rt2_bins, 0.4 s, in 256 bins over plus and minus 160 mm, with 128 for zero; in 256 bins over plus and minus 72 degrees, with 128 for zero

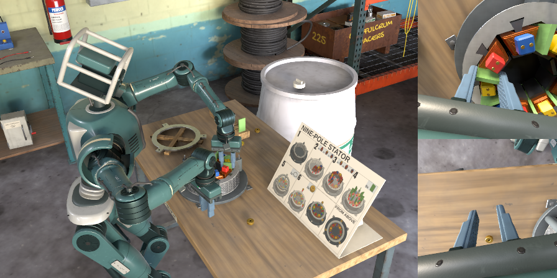R 361 -301 133, 1 0 -100, -49 87 0, 30. L 475 -3 99, 2 -1 -100, -94 34 -3, 33. Base. Camera 279 -1450 1130, 7 85 -53, 99 -12 -5

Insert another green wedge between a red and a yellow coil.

0 128 128 128 128 128 128 186 128 129 128 128 128 128 144 128 128 128
